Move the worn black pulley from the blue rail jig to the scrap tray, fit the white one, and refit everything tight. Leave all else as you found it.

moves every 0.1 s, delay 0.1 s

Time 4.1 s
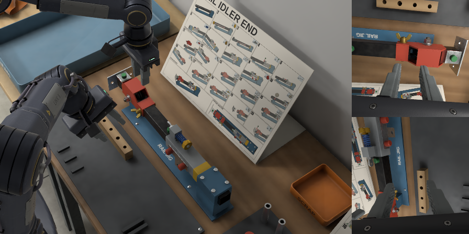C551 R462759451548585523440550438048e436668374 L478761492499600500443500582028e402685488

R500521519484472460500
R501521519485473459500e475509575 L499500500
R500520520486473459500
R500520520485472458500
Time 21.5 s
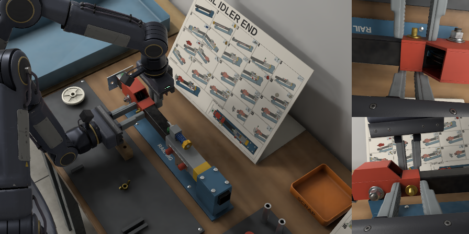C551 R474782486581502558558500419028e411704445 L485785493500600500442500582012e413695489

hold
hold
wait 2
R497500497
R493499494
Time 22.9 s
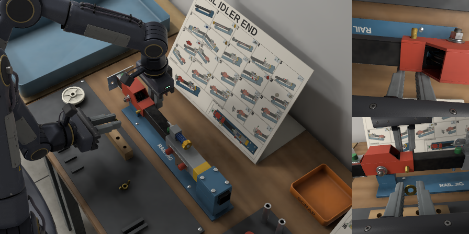C551 R459778473576539552557499418018e410680421 L485785493500600500442500582023e413695489

R476505479480500530500e537480447
R475509479480500530500e549491461 L500497500
R474515477479499531500e553500476 L500492500
R474520477478499532500e549507490 L500488502
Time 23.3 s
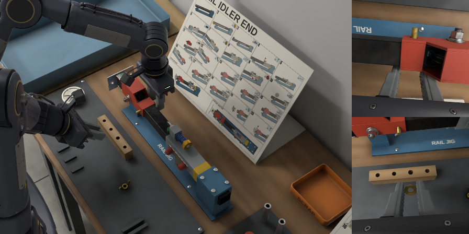C551 R448781462546583531557499418018e431670396 L485784493500600500442500582029e413694489

R473525476477500534500 L496486509
R474527478479500532500 L490486516
R481529484485500523500 L484491524
R489529491492500512500 L481499526
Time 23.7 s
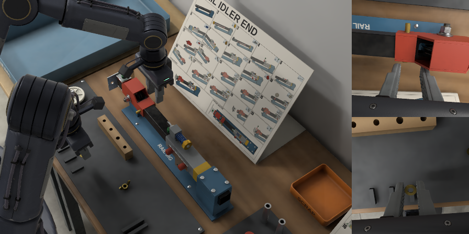C551 R439790454510599506558499418018e445674398 L484779497500600500443500582029e411693490

R495523497 L483508519
R498514498499500501510 L488513509
R500505499 L494513501
L497510499501500500471
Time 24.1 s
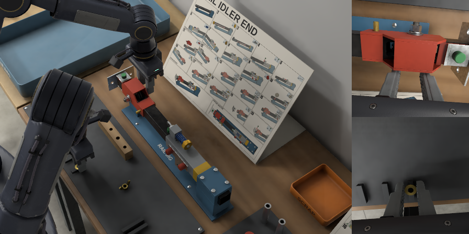C551 R436799452499600499558500419018e450679405 L477782505500600500443500582029e407692494

hold
L499501499
hold
hold
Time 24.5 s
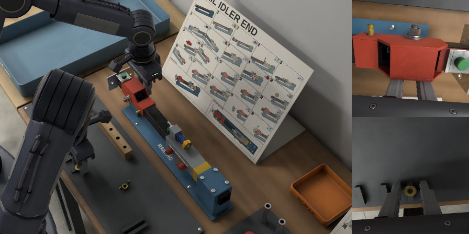C551 R437799452499600499558500419028e451680405 L477785504500600500443500582016e407692494

hold
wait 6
R500490500501500499500
R501479503502500497496
R507470513509500487500
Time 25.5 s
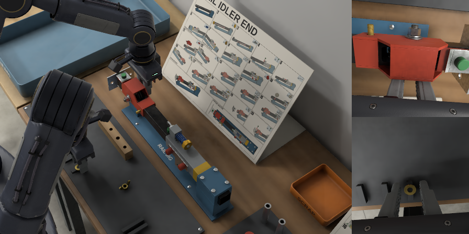C551 R437797452500600499558500418028e450679404 L477785505500600500442500582015e407692494

R515465526516500477500
R520465535522501468500 L499499500
R523468541526502465500
R518477536527504472500e440495514
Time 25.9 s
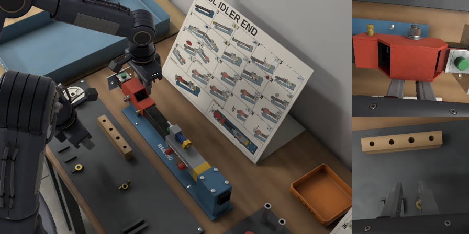C551 R445782465539588527557500418024e430671399 L477785505500600500442500582015e407692494

R513486528527508483500e449500517
R511492520526510491500e465505520
R510497518528512495500e486509524
R508501516530513499500e499513529
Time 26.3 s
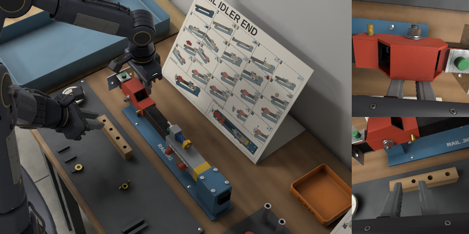C551 R450778475558565549547523415024e416672407 L477785505500600500442500582015e407692494

R507503516532514503500
R507503517535515504500
R509504520541518505500
R510504522546520505500
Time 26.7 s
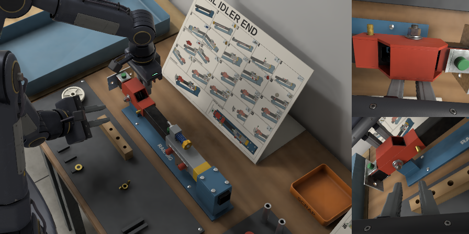C551 R453780483567541562527564428024e416681423 L477785505500600500442500582015e407692494

R512505523547521506500
R514506522543519507500
R517506519536514509500
R518504514529508513500e512520516
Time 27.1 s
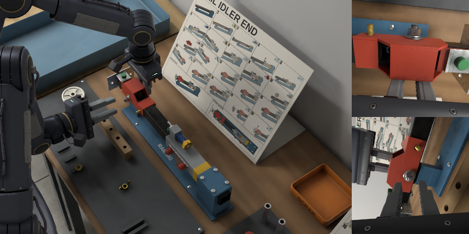C551 R458782491580514559506595469024e415696439 L477785505500600500442500582015e407692494

R515502510529505517500e518510507
R511501507526504517500
R507500505516502511500
R506499503506500505476
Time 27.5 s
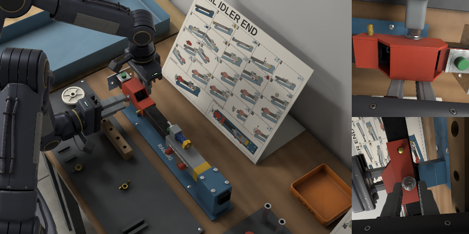C551 R464783496582510557483598508024e423702443 L477785505500600500442500582015e407692494

R503499501501500501500
hold
hold
hold
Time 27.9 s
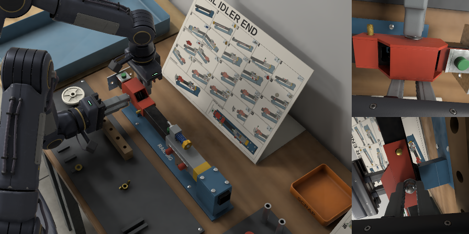C551 R465783496582510557482598508015e423702443 L477785505500600500442500582015e407692494

L499499500500500500500
R499500499494499496500
R499500499479497486500
R499500499467495477500
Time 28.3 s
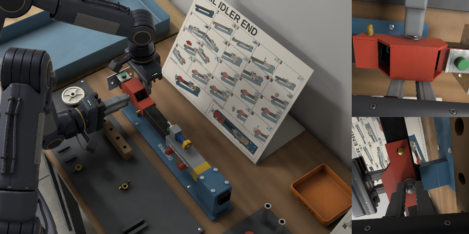C551 R465783496582510557490599497014e421702443 L477785505500600500442500582015e407692494

R498500499460495473500
R499500499459495473500
R499500499460495474500
R499500499460495473500
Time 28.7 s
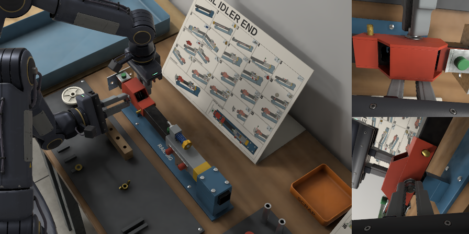C551 R465783496581510557529579446014e412701443 L477785505500600500442500582015e407692495

R499500499459495472500
R499500499460495473500
R499500499460495473500
R499500499466496477510
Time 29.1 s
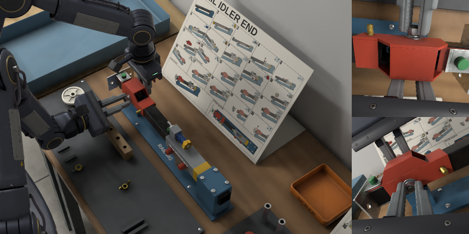C551 R465783496581510557552529420014e405702443 L477784505500600500442500582015e407692494

R499499499480497486505
hold
hold
R500497498
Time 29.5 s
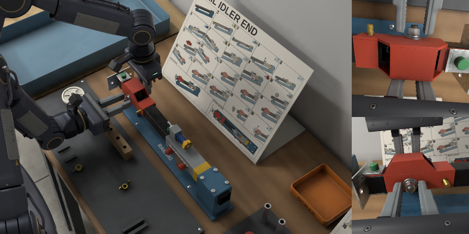C551 R465783496581510557558500418022e400703443 L477784505500600500442500582015e407692494

R501491496501500499500
R502492495
R501508496
R500519499
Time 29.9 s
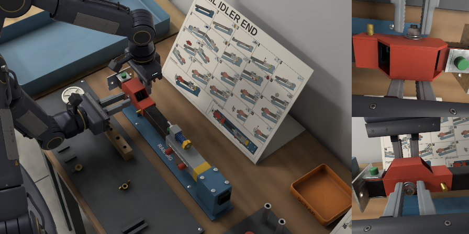C551 R465781495581509558558500419019e400702442 L477784505500600500442500582015e407692494

R497517504
R495502507500501500500
R495483505
R498475500
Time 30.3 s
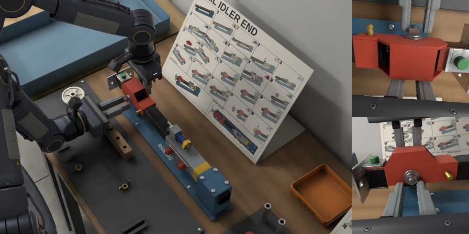C551 R465785497582510557557500418020e399705444 L477784505500600500443500582015e407692494

R502479495
R503496492
R504516493
R500524498e497523515
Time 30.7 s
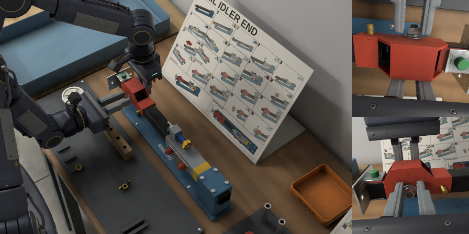C551 R465781495581509557558500418020e400701441 L477784505500600500442500582015e407692494

R497518504e495518511
R494501507
R494482506 L499500499
R498475500
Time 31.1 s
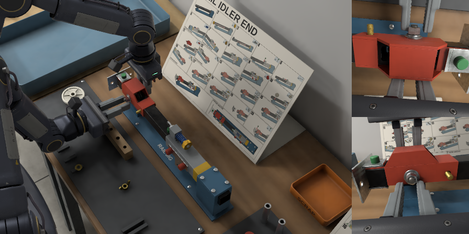C551 R464786497582509557557500418020e399707445 L477785505500600500443500582015e407692495

R502479495
R504496492
R504515493
R500523498
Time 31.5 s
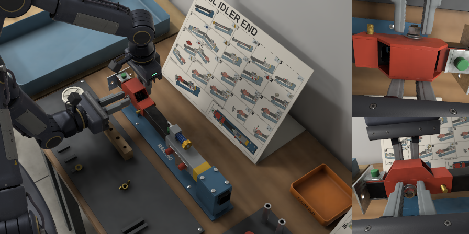C551 R465782495581509558558500419019e399703443 L477784505500600500442500582015e407692494

R497517504
R494501507
R495482505
R498475500
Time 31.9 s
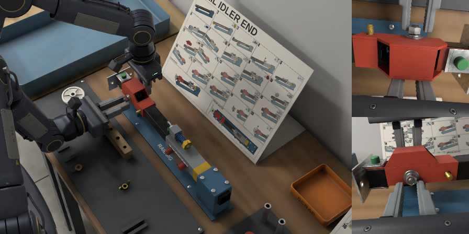C551 R464784497582509557557500418020e399705444 L477785505500600500443500582015e407692494

R502480495
R504497492
R504516493
R500524499
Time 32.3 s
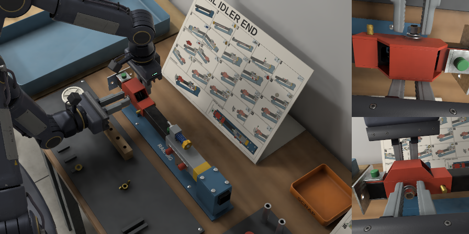C551 R465782495581509558558500418020e400703443 L477785505500600500442500582013e407692494

R496518504
R494501507
R495482505
R497474502
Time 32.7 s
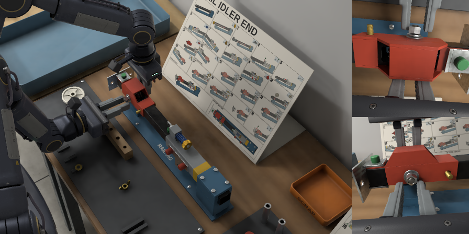C551 R464785497582509556557500418020e399705444 L477785505500600500443500582013e407692494

R497479502
hold
hold
hold
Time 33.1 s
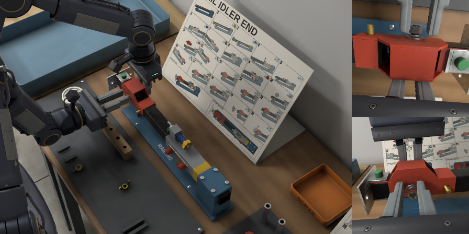C551 R464780497582509556557500418020e399701441 L477785504500600500442500582013e407692494

R502499496
R505501492
R505513492
R501523497
R497521502
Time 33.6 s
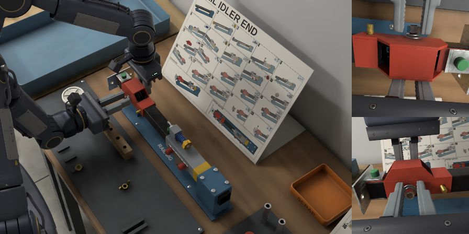C551 R465781495581508558558500418019e400702442 L477784505500600500442500582013e407692494

R494507506
R494486506
R497475502
R501478497
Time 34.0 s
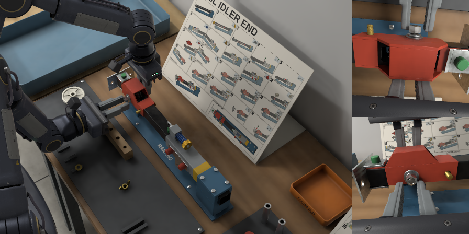C551 R464784497582509557557500418020e399703443 L477785505500600500443500582013e407692494

R504491492
R504510493
R501523497
R497520503
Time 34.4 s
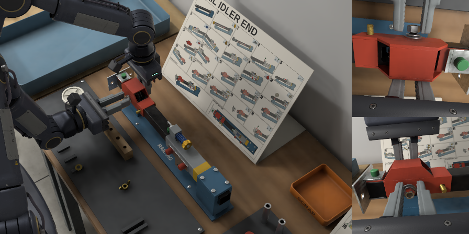C551 R465783495581509558558500418019e400705444 L477784505500600500442500582013e407692494

R495507506
R495487506
R497475502
R501477497
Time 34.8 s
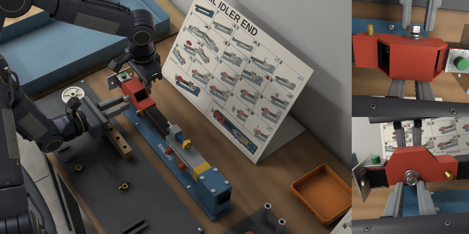C551 R464785497582509557557500418020e400706444 L477785505500600500443500582013e407692494

R503491493
R504511492
R502523496e497522514
R498520502
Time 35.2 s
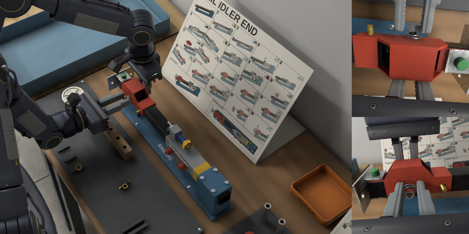C551 R465783495581509558558500418019e400705444 L477784505500600500442500582013e407692494

R494507507
R494487506
R497475502
R501476496
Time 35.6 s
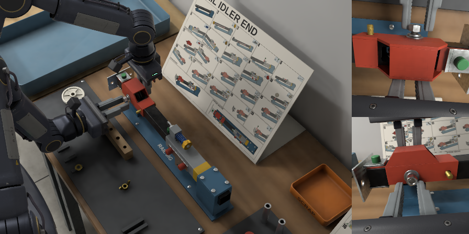C551 R464784496582509557557500418020e399703443 L477785505500600500443500582013e407692494

R504490493
R504511492
R502523497
R498520502
